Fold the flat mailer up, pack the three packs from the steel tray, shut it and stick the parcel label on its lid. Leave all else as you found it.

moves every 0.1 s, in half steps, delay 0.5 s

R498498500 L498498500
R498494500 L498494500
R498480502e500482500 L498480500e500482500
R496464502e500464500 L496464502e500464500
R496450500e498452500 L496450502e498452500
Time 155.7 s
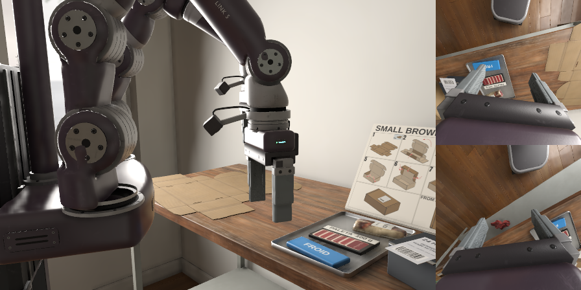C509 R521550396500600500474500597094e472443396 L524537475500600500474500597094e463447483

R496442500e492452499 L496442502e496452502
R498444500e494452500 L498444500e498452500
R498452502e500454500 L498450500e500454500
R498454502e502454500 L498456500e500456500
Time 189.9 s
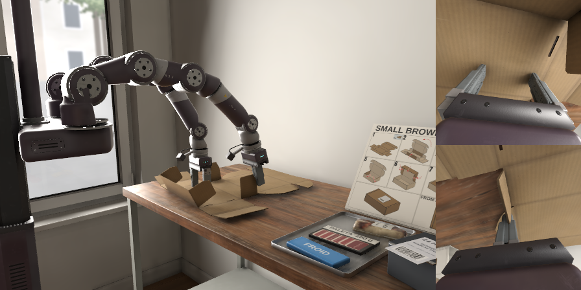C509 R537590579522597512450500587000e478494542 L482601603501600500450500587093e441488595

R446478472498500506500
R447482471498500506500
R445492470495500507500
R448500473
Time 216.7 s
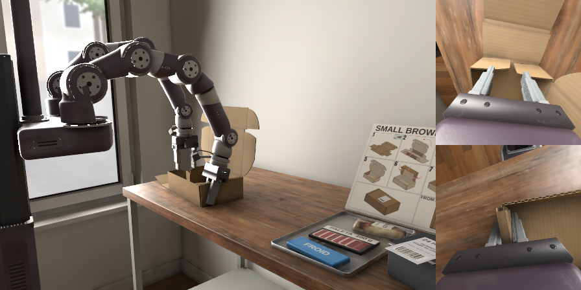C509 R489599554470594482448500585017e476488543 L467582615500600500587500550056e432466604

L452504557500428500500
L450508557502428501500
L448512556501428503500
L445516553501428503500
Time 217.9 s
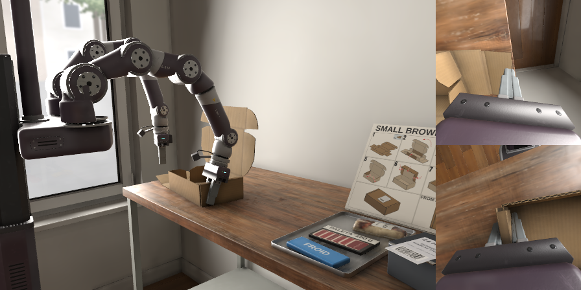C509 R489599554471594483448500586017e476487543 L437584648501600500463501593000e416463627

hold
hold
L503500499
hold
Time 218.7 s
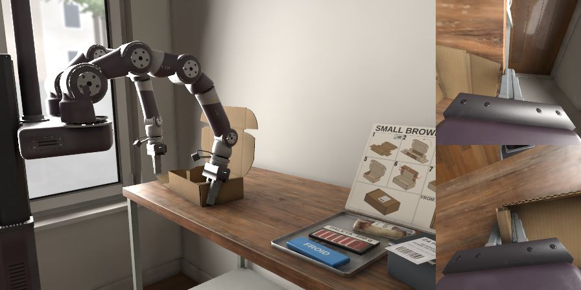C509 R489599554471594483448500586017e476487543 L432595651504600494449507586000e413473635

L503500499
hold
hold
L508520496487500495500
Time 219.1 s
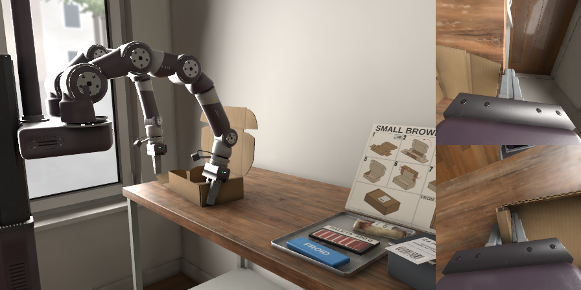C509 R489599554471594483448500586017e476487543 L432595651504600494449507586000e413473635

L514534490472500488500
L517518481470500483500
L519484475476500483511
L519452471483500488500
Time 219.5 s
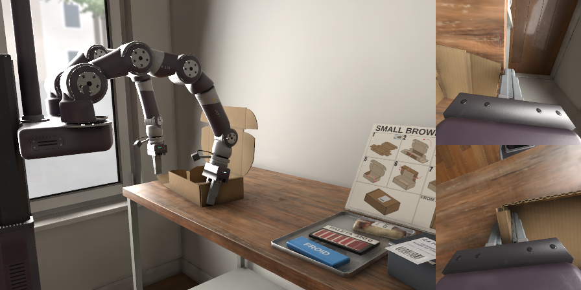C509 R489599554471594483448500586017e476487543 L432595651504600494449507586000e413473635

L520436462486502493531
L522428455491502497500
L527426452496500499528
L534436440
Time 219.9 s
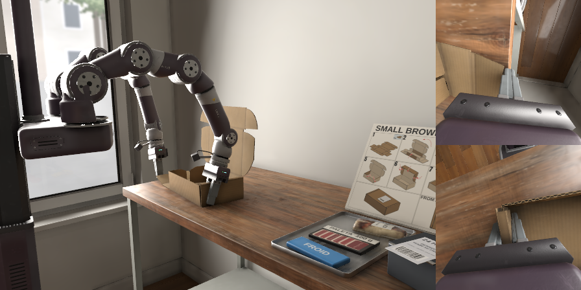C509 R489599554471594483449500586017e476487542 L435599649512597479450525583000e411480639

L542454428498500499521
L544476422
L544496424496500499508
L539508431494500498500
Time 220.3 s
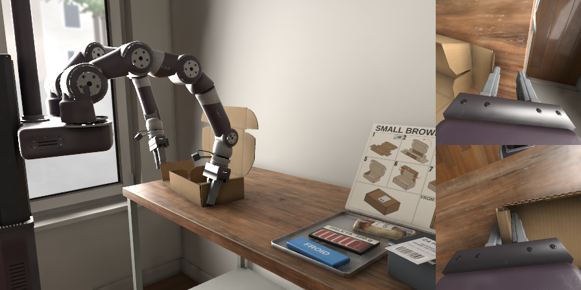C509 R490599554471594483449500586017e476487542 L438585642517594471452533581051e409471636

L536514441492500497497
L531518447494502498500
L527520454496502499491
L524516457
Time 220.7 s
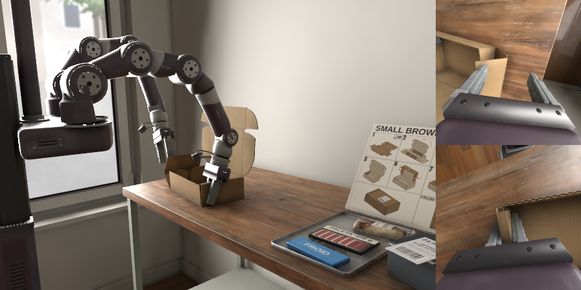C509 R490599554471594483449500586017e476487542 L447577628518594471452534581094e413461626

L522510461501500503488
L521506465505500510500
L518508468509502516493
L512514477510502525500
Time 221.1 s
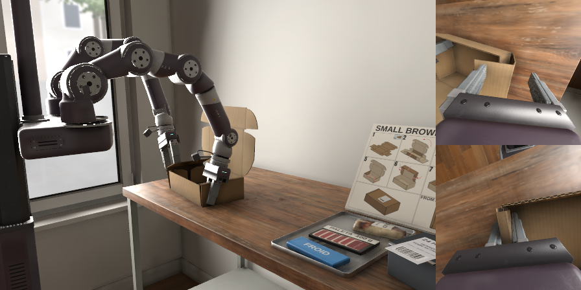C509 R490599554471594483449500586017e476487542 L454580616519593467453538580082e419464619

L507524487508502531491
L500534500509504535500
L496542511510506538488
L492542516510506538500
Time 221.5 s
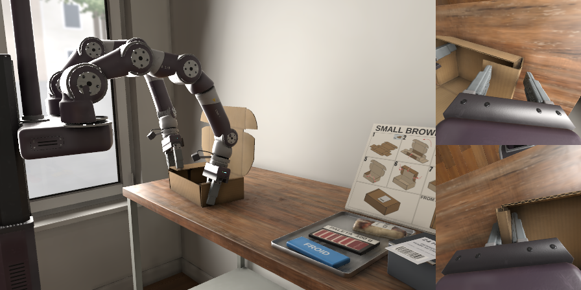C509 R490599554471594483449500586017e476487542 L458582608515594469451534580063e423465614

L493540514509506535490
L492530516505506527486
L493524514502504518489
L495522509501502509500
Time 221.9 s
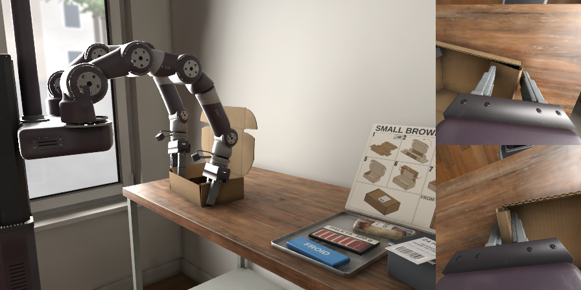C509 R490599554471594483449500586017e476487542 L459587606493597475448517583045e432470609

L496522505501500504500
L497520503
L497524503
L495528502
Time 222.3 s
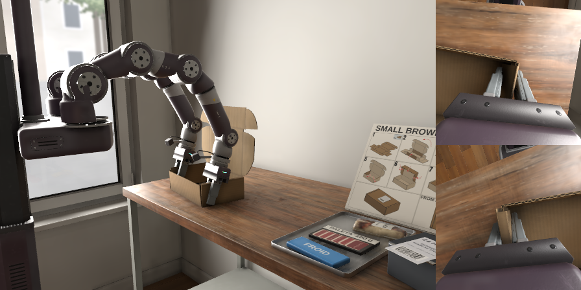C509 R490599554471594483449500586017e476487542 L458594609470593481449501586022e438483607

L493530502
hold
hold
hold
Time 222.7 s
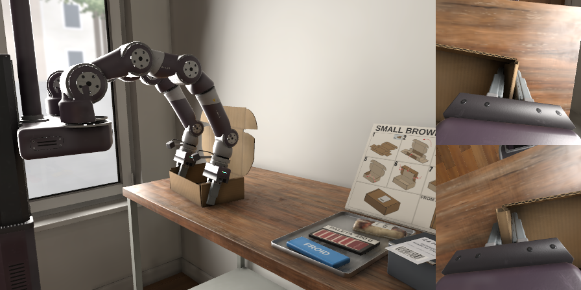C509 R490599554471594483449500586017e476488543 L458597610469593482450499586022e439487608

hold
hold
hold
L489518500495496515497
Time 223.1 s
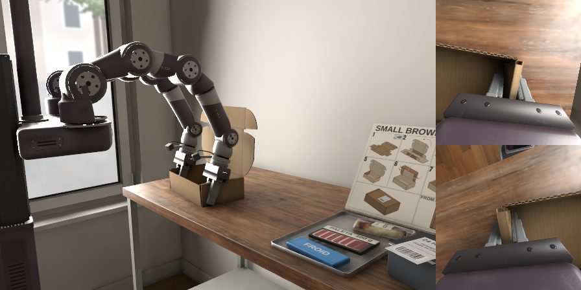C509 R489599554470594483449500586017e476488543 L458598611471595485450499587023e439487607

L487520502495496520500
L485522505496496522500
L479524505496496524490
L477526505494496523490
L478526503492496523490
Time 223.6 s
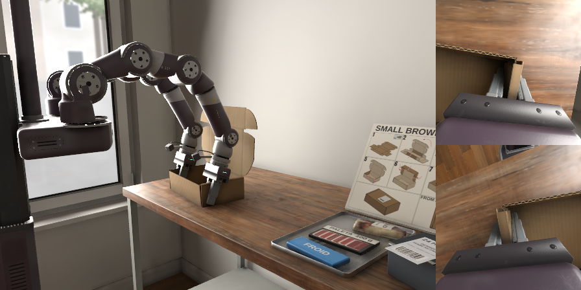C509 R489599554470594483449500586017e476488543 L458599611471594484450499587022e439488608

L480526502491496520490
L485524501488494517491
L485522501486494514500
L487520500485496512500
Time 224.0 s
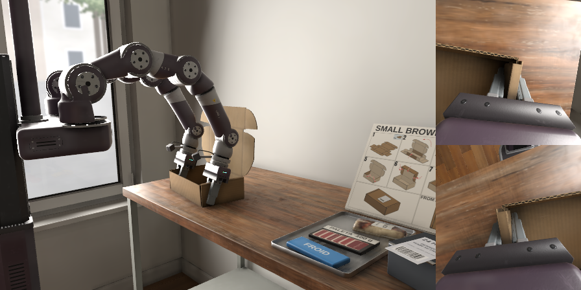C509 R489599554470594483449500586017e476488543 L458599611468594486451496587020e439489607

Le505528515
L488520498491496514500
hold
hold
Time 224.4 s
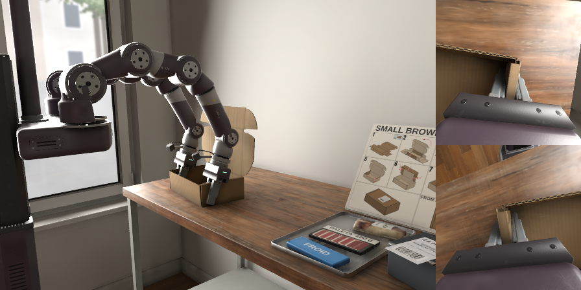C509 R489599554470594483449500586017e476488543 L458599611468594486451497587017e440489607

hold
hold
L485522499494496517508
L485524499495496520500
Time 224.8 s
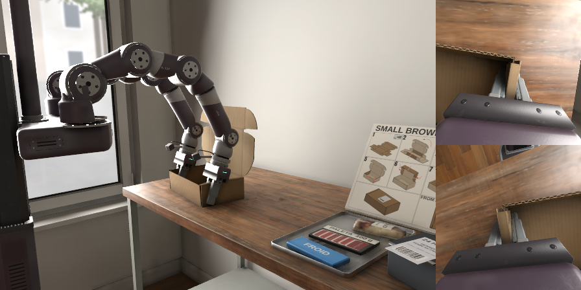C509 R489599554470594483449500586017e476488543 L458599611470594483451500587017e439488609

L487526502496496522508
L483526500496496522500
L481526500
hold
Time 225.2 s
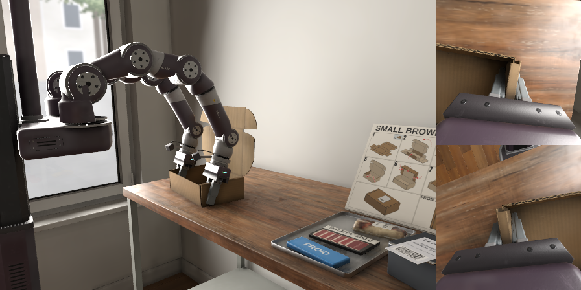C509 R489599554470594483449500586017e476488543 L458599611469594483450500587017e439489608

Le511546512
hold
Le511546512
Le511546512
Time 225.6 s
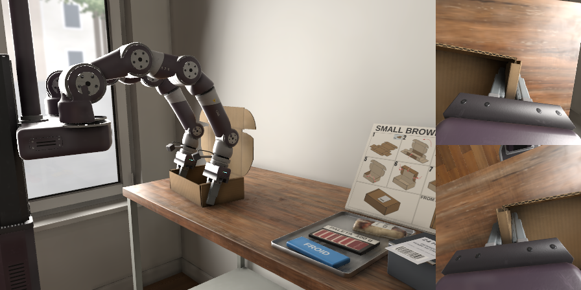C509 R489599554470594482449500586017e476489543 L457599611467593486450496586018e440489607

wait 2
R492512497495500507500 L492518499491498507490
R498506499499500502500 L500508500490498499500
R497496501 L500498500492498499500
R494486504 L496488505
R480482520499502502500 L486484522
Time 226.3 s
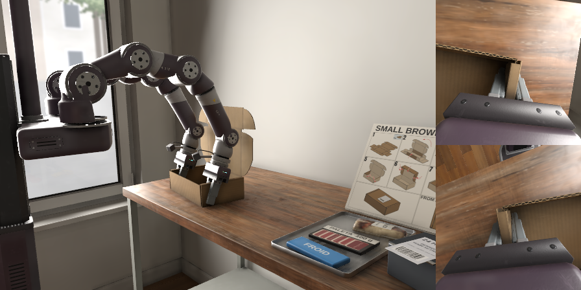C509 R489599554469594482449500586017e476488543 L457599611467593486450495586018e440489607

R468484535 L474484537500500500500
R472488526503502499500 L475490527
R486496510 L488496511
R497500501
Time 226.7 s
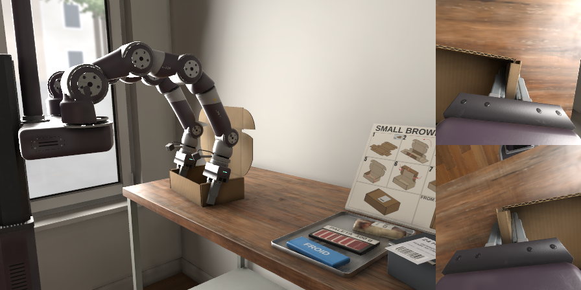C509 R489598554469594482449500586017e476487543 L458599611469594483450499587017e439487608

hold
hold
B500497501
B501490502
